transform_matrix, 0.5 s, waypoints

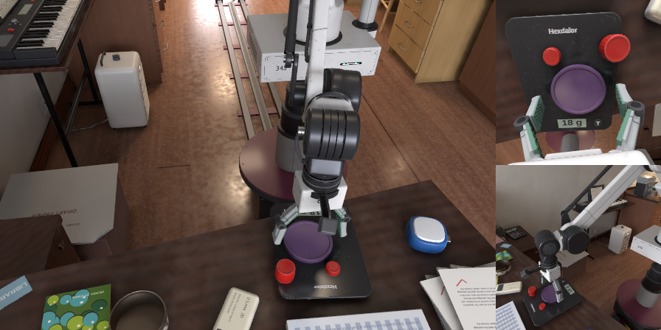R 766 -204 779, 0 0 -100, 0 -100 0, 110. Camera 1186 -396 1378, -72 12 -68, 15 99 2
matrix: 1.000 0.000 -0.001 0.766 0.000 -1.000 0.000 -0.204 -0.001 0.000 -1.000 0.779; gripper: 0.110

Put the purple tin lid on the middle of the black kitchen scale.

matrix: 1.000 0.000 0.000 0.766 0.000 -1.000 0.000 -0.204 0.000 0.000 -1.000 0.866; gripper: 0.126
